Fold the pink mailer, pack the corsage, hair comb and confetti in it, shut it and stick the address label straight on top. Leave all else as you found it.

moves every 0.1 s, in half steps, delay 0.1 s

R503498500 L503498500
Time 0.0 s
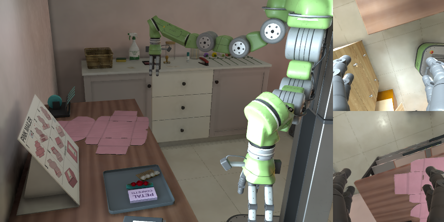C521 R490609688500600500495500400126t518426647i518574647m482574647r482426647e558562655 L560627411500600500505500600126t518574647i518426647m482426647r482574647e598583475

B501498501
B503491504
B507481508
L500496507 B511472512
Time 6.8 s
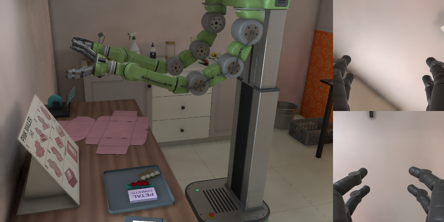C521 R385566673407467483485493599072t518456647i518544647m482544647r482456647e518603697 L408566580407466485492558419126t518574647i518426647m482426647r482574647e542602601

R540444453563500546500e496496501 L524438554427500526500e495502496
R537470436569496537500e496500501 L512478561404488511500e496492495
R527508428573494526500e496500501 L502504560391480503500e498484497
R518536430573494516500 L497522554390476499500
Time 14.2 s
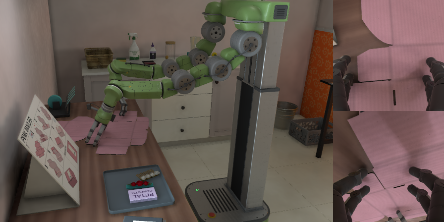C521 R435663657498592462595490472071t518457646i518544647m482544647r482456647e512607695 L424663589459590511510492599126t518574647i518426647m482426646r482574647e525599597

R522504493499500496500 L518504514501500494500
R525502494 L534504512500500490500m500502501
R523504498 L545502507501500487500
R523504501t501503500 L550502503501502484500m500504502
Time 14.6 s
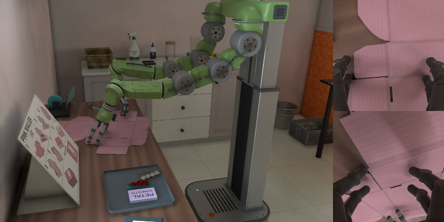C521 R438663656499592462595489472074t518454646i518544647m482544647r482456647e515609695 L428664591463592510510493599126t518574647i518426647m482424646r482574647e528602598

R523504501t501504500 L550502503501502484500m500504502e511514502
R521504502 L551504502501500484500m500504502e514518502
R520504500 L551504505501500484500m500504501
R520504500499500496500t501504501 L551502505
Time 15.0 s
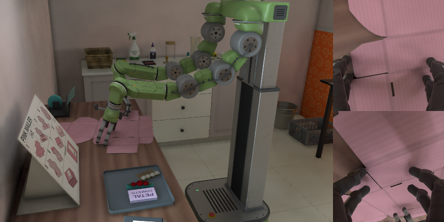C521 R442663657499592462595489472073t519455646i518544647m482544647r482456647e518611696 L438664592472596510510492599126t518574647i518426647m482425647r482574647e532606599

R523504501 L552502504501500494500m500504501
R524504500 L554502503m500504501
R523506498t500504500 L552502504502500496500m500503501
R522506499 L551502505
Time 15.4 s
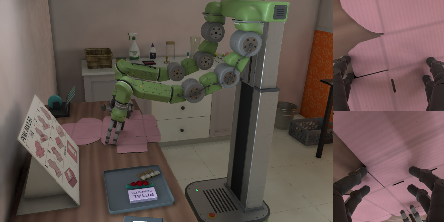C521 R445663657499592462595489472072t519456647i518544647m482544647r482456647e521613696 L448664593475596510510493599126t518574647i518426647m482427647r482574647e540612600

R522506499501500494500 L551504505502500496500
R523504498 L552504507
R525504497 L552502507502498496500m500502501
R528504502 L548502507m500502501
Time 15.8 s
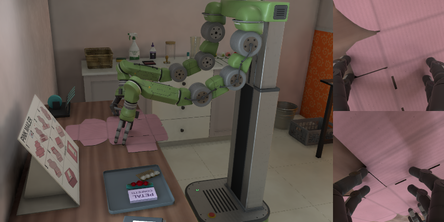C521 R448663656500593462595488472071t518457647i518544647m482544647r482456647e523614696 L457664594477597510511492599126t518574647i518426647m482427647r482574647e547616601

R531504505t500502500 L539502509502500496500
R526506506500500497500 L528502507m500502501
R521504505 L519502506m500502501
hold
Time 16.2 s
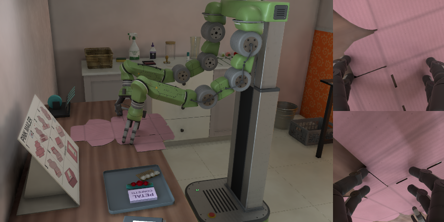C521 R453663657500593463595488472071t518457647i518544647m482544647r482456647e528616697 L465664595478597510510492599126t518574647i518426647m482426647r482574647e554619603

Rt501501500 Lm500502501
hold
hold
R495488504 L495484494
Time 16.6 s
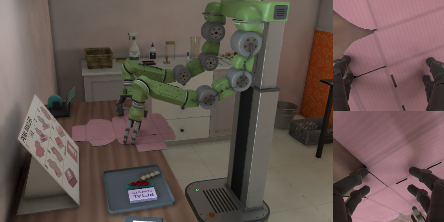C521 R454663657501593462595488472071t518457647i518544647m482544647r482456647e529616697 L466664595479597510510492599126t518574647i518426647m482426646r482574647e554619603

R488472507 L491466487m500503501
R486454505t500499500 L491452487m500501500
R494452505 L497452492m500499500
R500466503 L500466497m500498499
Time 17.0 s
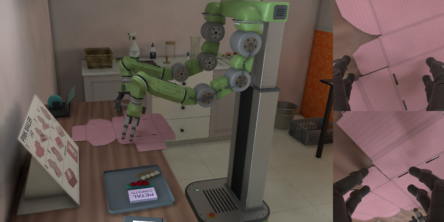C521 R452656658501593462595487472071t519457647i518544647m482544647r482456647e526612697 L464656593479597511510491599126t518574647i518426647m482428647r482574647e551615601

hold
L503498500
hold
hold
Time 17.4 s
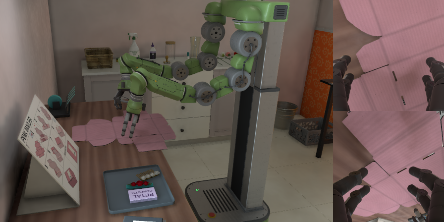C521 R452654658502593462595487472071t519457647i518544647m482544647r482456647e525611697 L464654593479597511510491599126t518574647i518426647m482426647r482574647e550614601

hold
L500498500
L499498498
hold
hold
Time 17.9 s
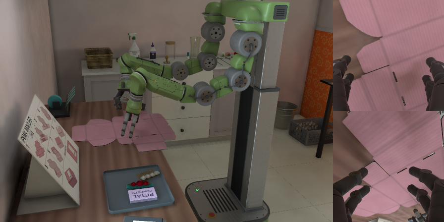C521 R452654658502593462595487472071t519457647i518544647m482544647r482456647e525611697 L464654593479597511510491599126t518574647i518426647m482426646r482574647e550614601

hold
R503484500504508499500 L503486500500504503500
R506470498508516497500 L503470500501508504500
R521476487512524496500 L500454497501514504500e488488494
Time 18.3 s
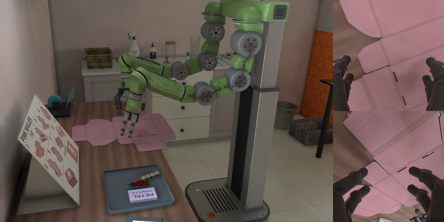C521 R452652658501593464594487468071t519457647i518544647m482544647r482456647e525611697 L464653593478597511512492599126t518574647i518426647m482426646r482574647e550614601

R537490476514528495500 L499446491501518504500e482486486
R548506465515532494500e517502490 L496448481501520504500e480478483
R553512461515532494500e532514476 L495458469502520503500
R555518460516532495500e534516475 L489464458502520506500
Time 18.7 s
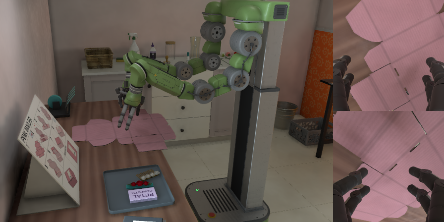C521 R461652652497597476583488445071t519457647i518544647m482544647r482456647e533611692 L462642589476596515527491596126t518574647i518426647m482426646r482574647e547609598

R555520460516532495500e532506479 L487470452502520506500e487492482
R555518460515532494500e526498478 L487472448502520506500
R556518462517534493500 L484474445501520504500
R554518463517534493500 L484474445501518504500
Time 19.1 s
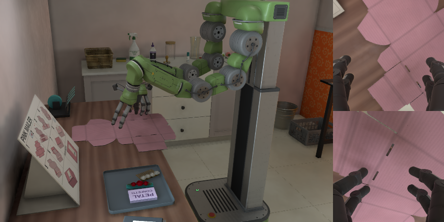C521 R471655645497599487569493428071t519457647i518544647m482544647r482456647e538612689 L460636580475595520540491591126t518574647i518426647m482426646r482574647e543607593

R553520464515532494500 L486476446501518504500
R548530467512528493500 L487476448502518506500
R540538471511524495500 L487474448500518507500
R524536482 L486474446500518507500
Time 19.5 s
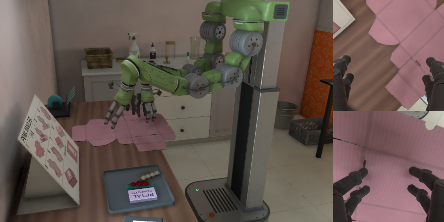C521 R481661638499600498551499414071t519457647i518544647m482544647r482456647e542611685 L456632568475594524552492585126t518574647i518426647m482426646r482574647e538600585

R509526496502504499500 L485476449499518506500
R502520503 L488480459501516504500
R501516504 L493482470501512504500
L497490485
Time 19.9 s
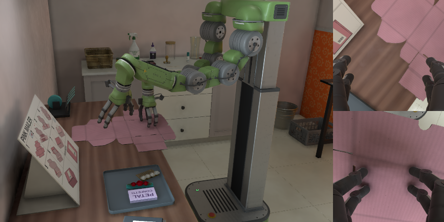C521 R483665636500600500548500412071t519457647i518544646m482544646r482456646e543613684 L453627557475592529563493577126t518574647i518426647m482426646r482574647e533591576

hold
L498500501
hold
hold
hold
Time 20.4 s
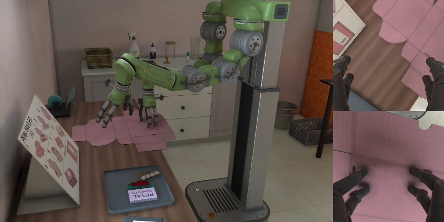C521 R483665636500600499548500412071t519457647i518544646m482544646r482456646e543613684 L453626556474592528564494577126t518574647i518426647m482426646r482574647e533590575

Rr500500501 L498500501
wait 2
Rm500501501 L500500503
Ri500501501
hold
R502516503500500503500r500500501 L500500503501502502500
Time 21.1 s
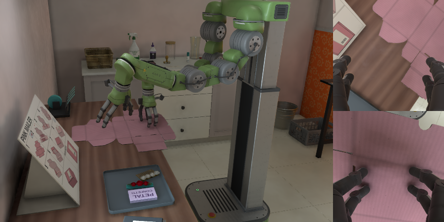C521 R483665636500600499548500412071t519457647i518544646m482544647r482456646e543613684 L453627557474592528564494577126t518574647i518426647m482426646r482574647e533590575

R504516505498500511500 L500502503502506503500
R506516505497500520500 L499506506503512508500
R508518504496500528500m500501500 L499510506507516512500
R508518504494500532500r500499501 L499512508508518514500
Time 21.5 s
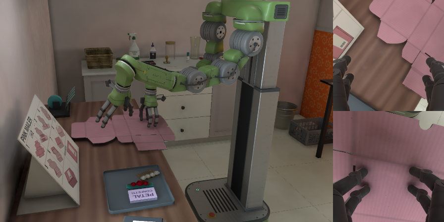C521 R483665636486599496547503412071t519457647i518544646m482544647r482456647e549617688 L452628557472590533570495572126t518574647i518426647m482426646r482574647e534592574

R509520506495500534500 L498510507508518514500
R508520507495500534500 L496510508508518514500
R506520505493500535500 L498512507508518514500
R505522506493500535500 L498512507508518514500
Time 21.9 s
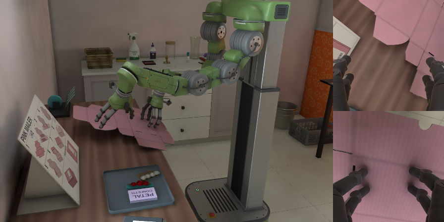C521 R484665636465593490546508412071t519457647i518544646m482544647r482456647e558622694 L452630559468586541578498563126t518574647i518426647m482426646r482574647e535594573

R504522505494500532500i500501502m500501500 L496514508508518514500
R502522506494500532500 L496514508508518514500
R501522504494500532500 L496514508509518513500
R499522506495500534500 L495512506508516514500
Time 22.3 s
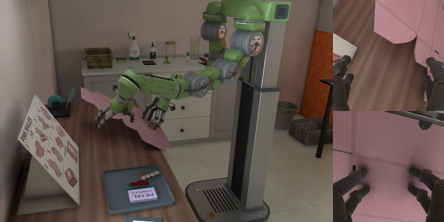C521 R485666636443581485543514411071t519457647i518544647m482544647r482456647e568627703 L452632561466579550585504552126t518574647i518426647m482426646r482574647e536595571

R496522505493502535500 L495512506508516514500
R495522504492500533500m500499500 L495514506508518514500
R495522504494500532500i500501501 L493514508508518514500
R492520503494500529500 L491520521508514511500
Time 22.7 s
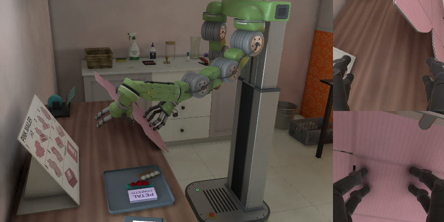C521 R486667637423560480538519410071t519457647i518544647m482544647r482456647e576630714 L451635562465572560591511539126t518574647i518426647m482426646r482574647e535594569

R491518501495500524500 L485528543506508505500
R490516500498500514500 L480528564504504499500
L478522575
L479512570500502497500
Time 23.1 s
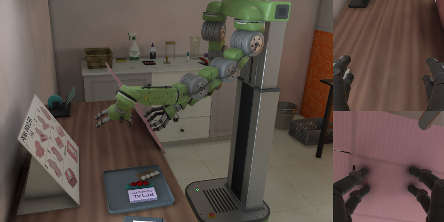C521 R486667637416550478536520409071t519457647i518543647m482544647r482456647e577631717 L448639574466569564593512536126t518574647i518426647m482426646r482574647e534598574

L484508556500502497500
L489504535500502497500
L495504516
hold
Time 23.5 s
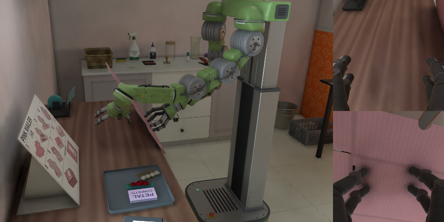C521 R486667637416550478536520409071t519457647i518543647m482544647r482456647e577631717 L446640583468569565593510535126t518574647i518426647m482426646r482574647e533599578

Ri500502500
hold
hold
Ri500503501
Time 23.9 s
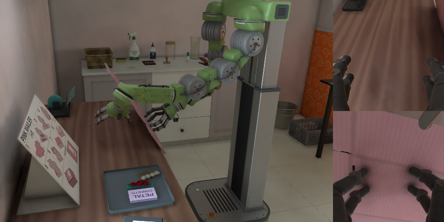C521 R486667636416550478536520409071t519457647i518543646m482544647r482456647e577631717 L446640583468569565593510535126t518574647i518426647m482426646r482574647e533599578

L494504499
hold
hold
Rr500500501
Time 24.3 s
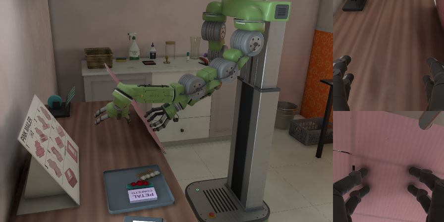C521 R486667637416550478536520409071t519457647i518544646m482544647r482456647e577631717 L445640582468569565593510535126t518574647i518426647m482426646r482574647e533599578

Ri500503502r500501500
Rr500501500 L497502502
R487512502 L495494516
L491484531502502499500
R487512502503502500500i500504501r500500501 L489472550
